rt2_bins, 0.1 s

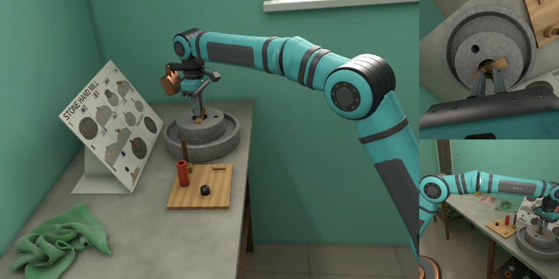R 866 -341 122, 0 0 -100, 3 100 0, 17. Camera 305 755 736, 38 -77 -51, -92 -38 -10

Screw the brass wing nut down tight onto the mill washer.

0 128 128 128 128 128 128 172
